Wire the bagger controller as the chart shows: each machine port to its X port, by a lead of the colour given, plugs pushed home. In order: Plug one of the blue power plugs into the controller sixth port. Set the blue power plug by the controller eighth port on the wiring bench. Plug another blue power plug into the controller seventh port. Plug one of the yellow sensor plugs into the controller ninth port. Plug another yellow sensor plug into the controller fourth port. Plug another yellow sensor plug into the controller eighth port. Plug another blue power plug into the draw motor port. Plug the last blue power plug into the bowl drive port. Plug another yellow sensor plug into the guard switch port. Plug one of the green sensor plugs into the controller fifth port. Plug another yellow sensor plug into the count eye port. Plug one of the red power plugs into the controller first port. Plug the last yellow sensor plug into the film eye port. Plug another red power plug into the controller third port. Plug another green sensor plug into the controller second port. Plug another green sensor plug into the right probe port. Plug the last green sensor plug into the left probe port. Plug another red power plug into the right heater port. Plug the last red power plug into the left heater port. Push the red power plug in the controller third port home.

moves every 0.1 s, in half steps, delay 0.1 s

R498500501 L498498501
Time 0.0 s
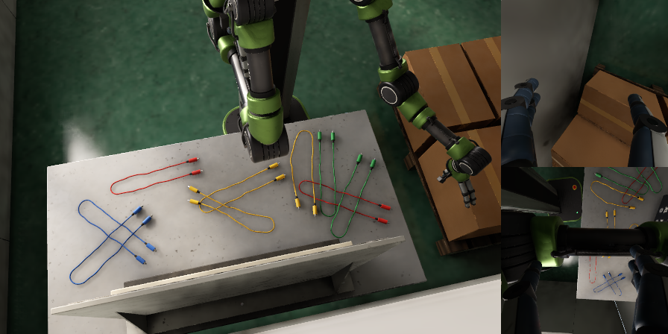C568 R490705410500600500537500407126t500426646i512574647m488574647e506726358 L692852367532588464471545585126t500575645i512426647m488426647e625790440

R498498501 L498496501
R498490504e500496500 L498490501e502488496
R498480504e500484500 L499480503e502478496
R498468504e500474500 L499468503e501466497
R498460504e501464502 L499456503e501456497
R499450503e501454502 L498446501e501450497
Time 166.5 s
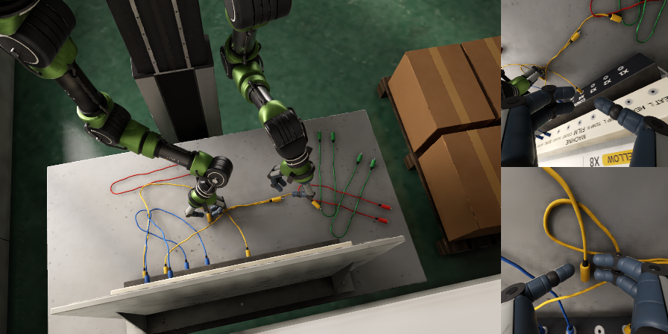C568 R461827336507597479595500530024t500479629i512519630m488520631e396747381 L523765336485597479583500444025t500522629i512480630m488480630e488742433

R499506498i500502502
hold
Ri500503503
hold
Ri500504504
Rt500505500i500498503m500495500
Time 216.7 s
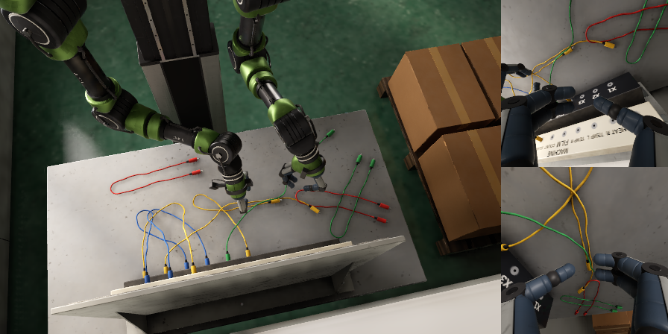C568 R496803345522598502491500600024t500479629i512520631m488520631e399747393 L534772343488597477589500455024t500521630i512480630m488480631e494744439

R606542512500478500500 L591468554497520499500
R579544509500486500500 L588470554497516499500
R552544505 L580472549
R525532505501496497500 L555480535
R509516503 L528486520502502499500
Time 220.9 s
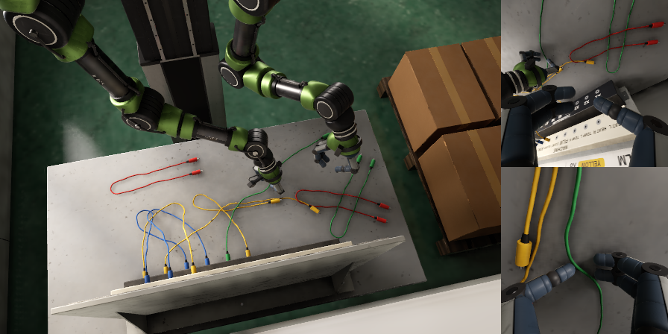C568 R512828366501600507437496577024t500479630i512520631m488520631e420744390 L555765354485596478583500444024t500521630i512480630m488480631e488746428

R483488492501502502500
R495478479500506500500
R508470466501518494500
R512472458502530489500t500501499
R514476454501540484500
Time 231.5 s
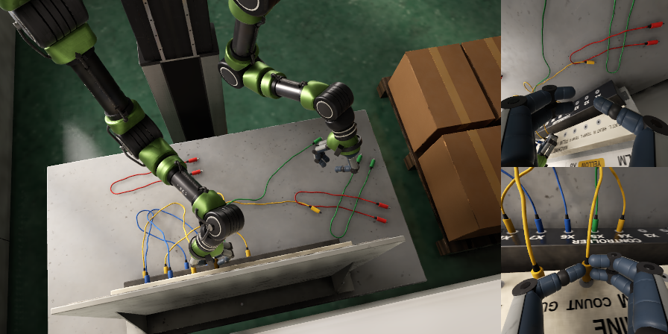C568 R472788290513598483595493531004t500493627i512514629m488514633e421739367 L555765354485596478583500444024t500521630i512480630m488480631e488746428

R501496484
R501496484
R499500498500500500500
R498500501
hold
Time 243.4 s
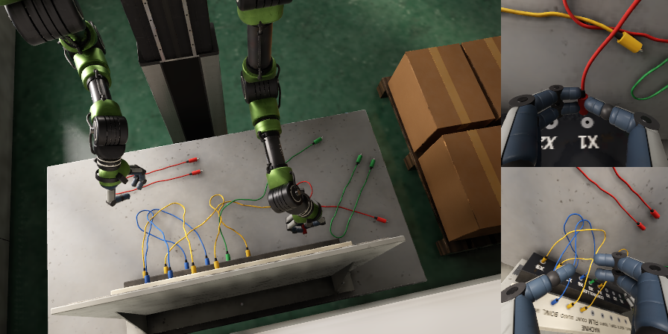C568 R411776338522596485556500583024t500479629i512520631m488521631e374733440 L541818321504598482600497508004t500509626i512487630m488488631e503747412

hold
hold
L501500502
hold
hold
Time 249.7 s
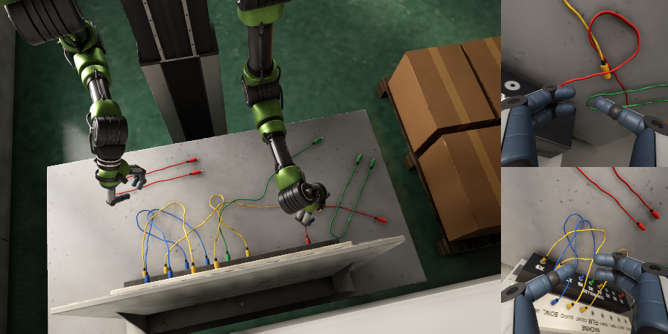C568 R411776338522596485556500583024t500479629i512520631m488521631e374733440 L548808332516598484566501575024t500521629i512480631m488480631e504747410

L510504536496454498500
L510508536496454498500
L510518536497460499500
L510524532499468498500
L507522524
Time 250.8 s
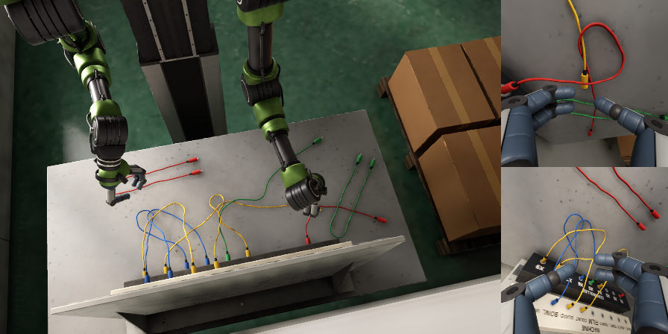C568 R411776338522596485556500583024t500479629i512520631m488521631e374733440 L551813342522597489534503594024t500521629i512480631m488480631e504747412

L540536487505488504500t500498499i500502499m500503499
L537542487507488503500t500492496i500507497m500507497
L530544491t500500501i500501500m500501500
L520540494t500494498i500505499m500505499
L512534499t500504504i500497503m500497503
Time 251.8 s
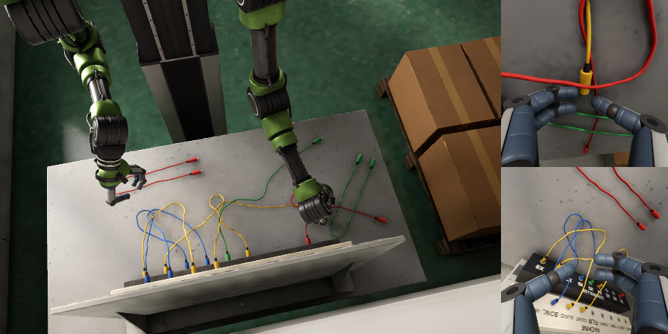C568 R411776338522596485556500583024t500479629i512520631m488521631e374733440 L559826339521598494527500596018t500518630i512483631m488483631e509746401

L475500510
L471500510
L471498510
L471500510
L472498509
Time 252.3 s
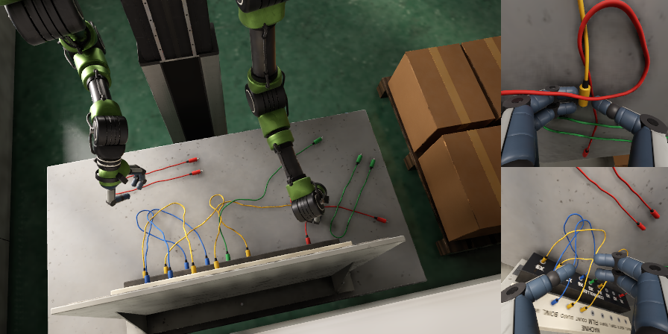C568 R411776338522596485556500583024t500479629i512520631m488521631e374733440 L554827341521598494527500596018t500518630i512483631m488483631e507746403

L472500509
L478500507
L489500505
L503500501
L511502498
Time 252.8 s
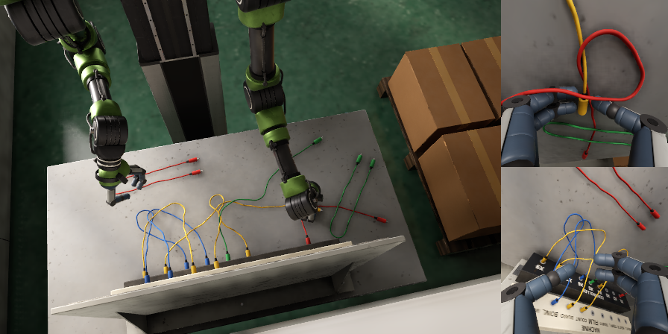C568 R411776338522596485556500583024t500479629i512520631m488521631e374733440 L550827342521598494527500596018t500518630i512483631m488483631e506747406

L511504498
L507506500
L503506501
hold
hold
hold
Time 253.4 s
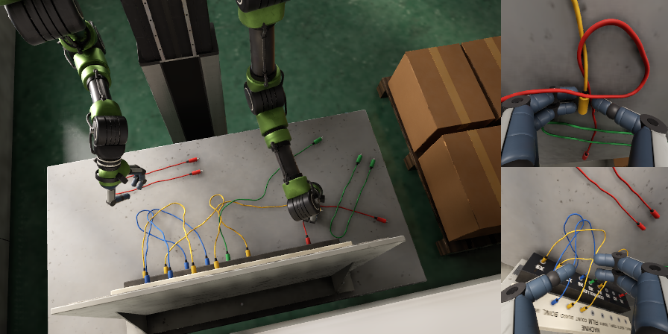C568 R411776338522596485556500583024t500479629i512520631m488521631e374733440 L552827341521598494527500596018t500518630i512483630m488483631e507747405

Lt500495500i500504501m500505500
hold
Lt500495500i500504501m500505500
Lt500495500i500505501m500505500
Lt500500499m500500499
Lt500497499i500501500m500502499
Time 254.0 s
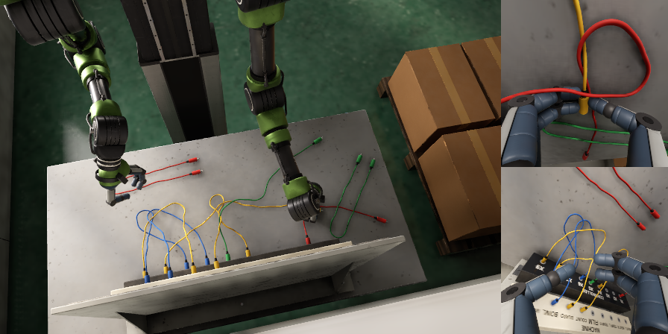C568 R411776338522596485556500583024t500479629i512520631m488521631e374733440 L552827341521598494527500596008t500513630i512488630m488487631e507747404

Lt500493496i500504498m500506497
Lt500489493i500507496m500508496
Lt500489493m500509496
hold
hold
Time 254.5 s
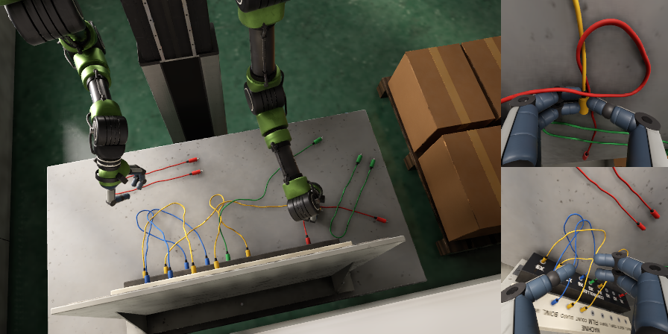C568 R411776338522596485556500583024t500479629i512520631m488521631e374733440 L552828341521598494527500596006t500511628i512488630m488488631e507747404

L504500502t500486491i500511494m500512493
L510496500t500483488i500514492m500515491
L521494498m500516491
L530494494i500515491m500516490
L536492492
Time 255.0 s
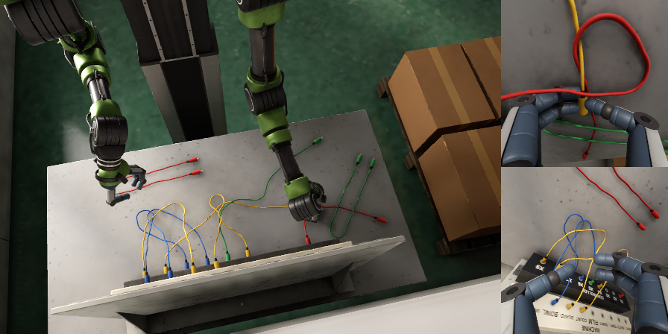C568 R411776338522596485556500583024t500479629i512520631m488521631e374733440 L553827341521598494527500596004t500508626i512488631m488487631e507747404

L539490490
L536488490
L532490493
L519492496
hold
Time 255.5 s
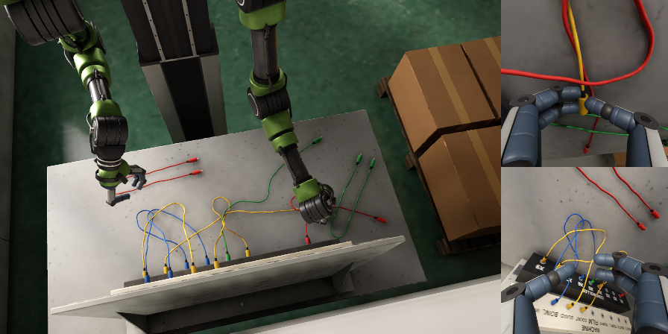C568 R411776338522596485556500583024t500479629i512520631m488521631e374733440 L561826339521598494527500596004t500508626i512488631m488488631e510746400

hold
hold
L499482503
L496466505
L493450515
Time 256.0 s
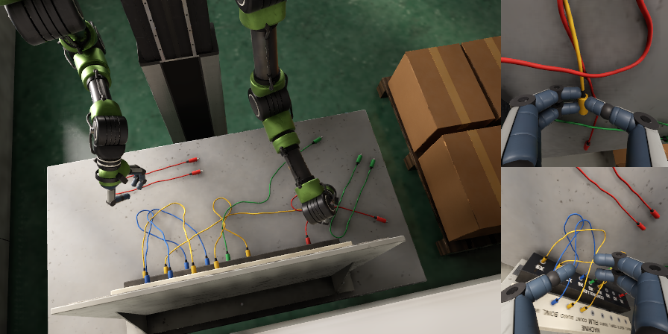C568 R411776338522596485556500583024t500479629i512520631m488521631e374733440 L562824339521598494527500596004t500508626i512488631m488488631e510746400

L483442529
L466448557497502499500
L448458584494504499500
L431466601491506497500
L420466606488508496500
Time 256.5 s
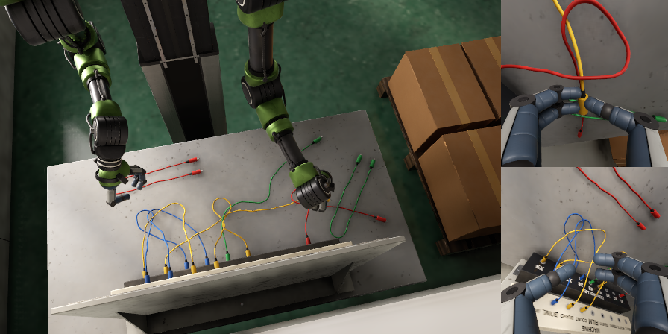C568 R411776338522596485556500583024t500479629i512520631m488521631e374733440 L556814348521597492529502596004t500508626i512488631m488488631e505747411

L409460601485510496500
L405454592482514495500
L403446571481524496500
L404440551481532496500
L408436529484540499500
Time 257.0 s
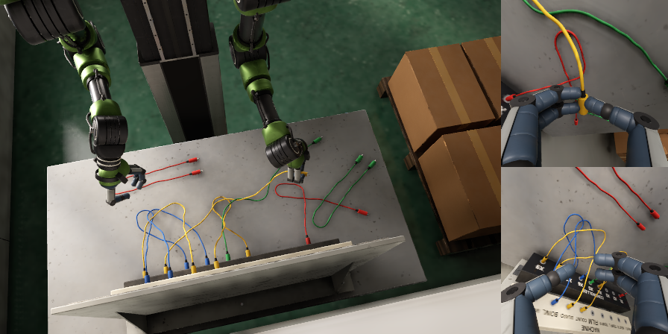C568 R411776339522596485556500583024t500479629i512520631m488521631e374733440 L537805367523595478539512591004t500508626i512488631m488488631e494743442

L413436514487544499500
L415436500488546501500
L417436492488546501500
L423440487487546502500
L430446483484544501500
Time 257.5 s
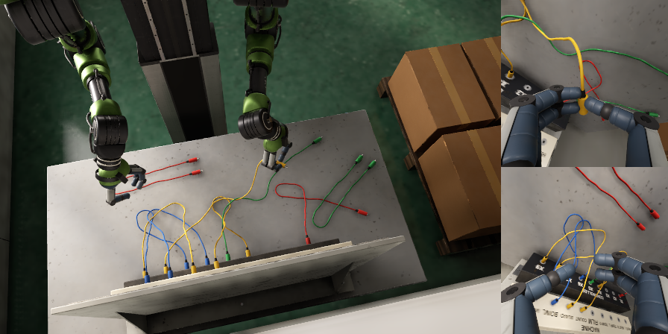C568 R411776339522596485556500583024t500479629i512520631m488521631e374733440 L518791368515592463565519573004t500508626i512488631m488488631e505736461

L435450479484544501500
L435452476484544501500
L436452471483546500500
L436454464483546497500
R500500500 L437458454487546495500
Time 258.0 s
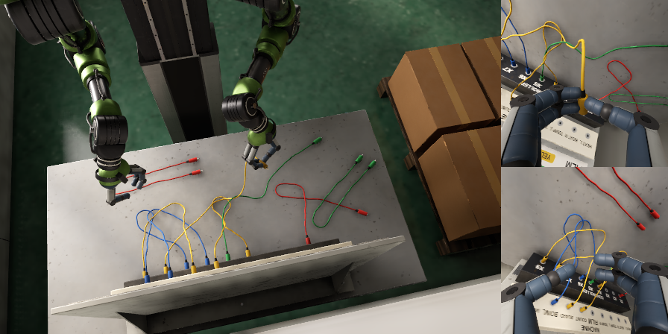C568 R411776339522596485556500583024t500479629i512520631m488521631e374733440 L504781363501587450585526547004t500508626i512488631m488488631e520733462

L436460442490544490500
L438466424496542483500
L438472407501540480500
L445482388510536476500
L451492376519530475500
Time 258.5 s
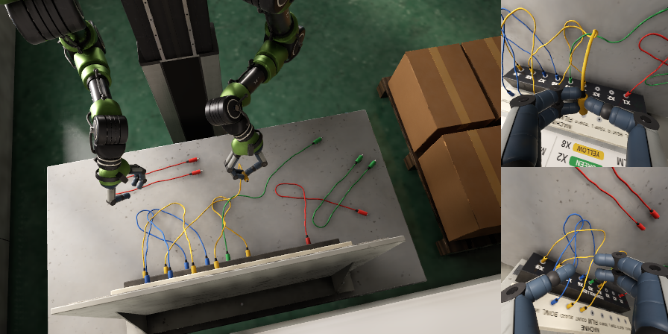C568 R411776339522596485556500583024t500479629i512520631m488521631e374733440 L491773348493585448597518517004t500508626i512488631m488488631e522739449

L463504368527524476500
L475516364532518480500
L488532365536512485500
L500542369537504487500
L508548381530496491500
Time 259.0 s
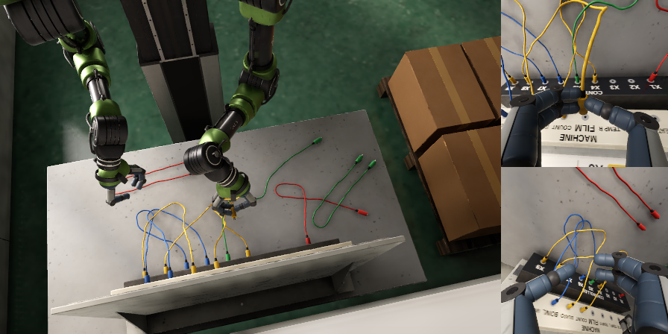C568 R411776338522596485556500583024t500479629i512520631m488521631e374733440 L485777321500595468600501504004t500508626i512488631m488488631e503747418

L512548394524492496500
L513544416513492498500
L512538436
L510530454
L508522466
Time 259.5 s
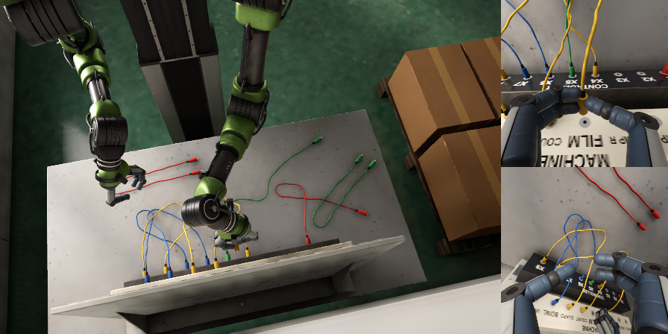C568 R411776338522596485556500583024t500479629i512520631m488521631e374733440 L487786302504598482600497508004t500508626i512488631m488488631e495744393

L505514479
hold
hold
hold
L501498502
hold
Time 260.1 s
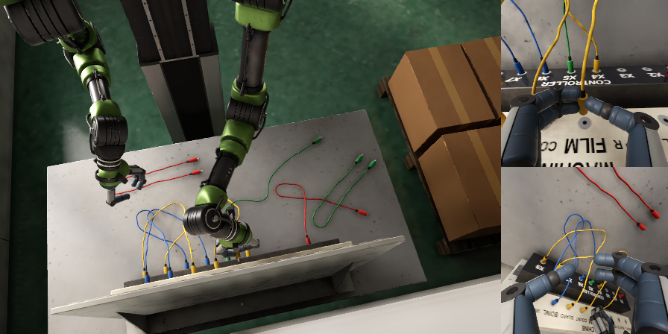C568 R411776338522596485556500583024t500479629i512520631m488521631e374733440 L488789298504598481600497508004t500508626i512488631m488488631e494743389

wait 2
L502498499
L502498496500498500500
L503496493497498499500
L503496491497496499500
L503496491
L503496491
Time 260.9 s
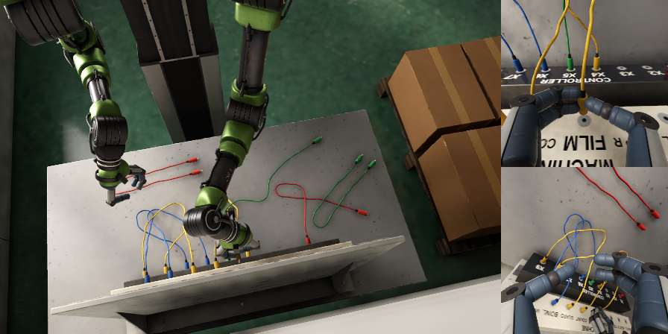C568 R411776338522596485556500583024t500479629i512520631m488521631e374733440 L488789297504598480600497509004t500508626i512488631m488488631e494743388

L504498492498498501500
L504498492
L503498491
L503498491
L503498491
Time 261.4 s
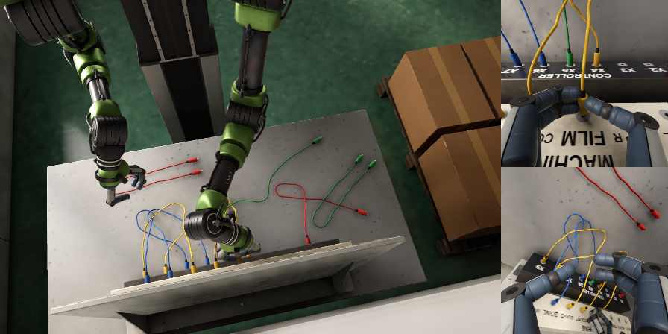C568 R411776338522596485556500583024t500479629i512520631m488521631e374733440 L489789294504598480599498511004t500508626i512488631m488488631e493742386

L503498491
L502496489
L504496488
hold
L503496491
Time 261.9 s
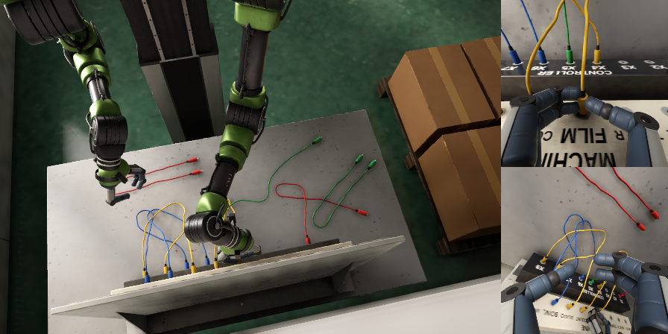C568 R411776339522596485556500583024t500479629i512520631m488521631e374733440 L489788293504598480599498510004t500508626i512488631m488487631e493742385

hold
hold
L503498491
L504498488
L504496485
L505496482
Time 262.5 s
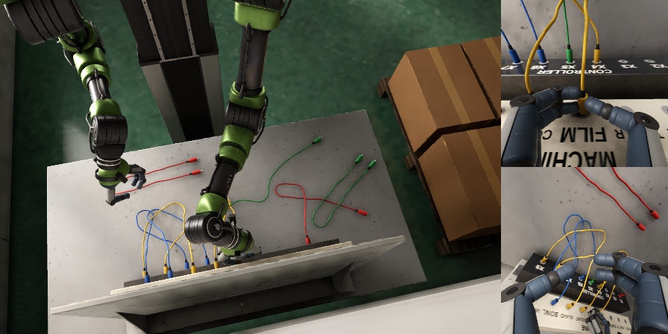C568 R411776339522596485556500583024t500479629i512520631m488521631e374733440 L489788292504598480599498510004t500508626i512488631m488487631e493741384

L505496479
L506496477
hold
L505494482
hold
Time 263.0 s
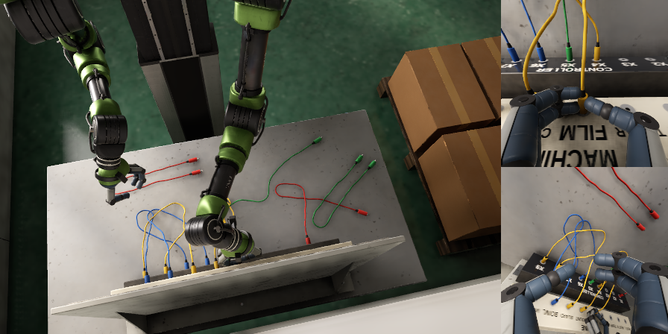C568 R410776339522596485556500583024t500479629i512520631m488521631e374733440 L489788291504598480599498510004t500508626i512488631m488487631e493741383

hold
L503494493m500516490
L501494504t500491494i500510494m500511493
L499494506t500503500i500500498m500501497
Lt500511503i500493500m500494499
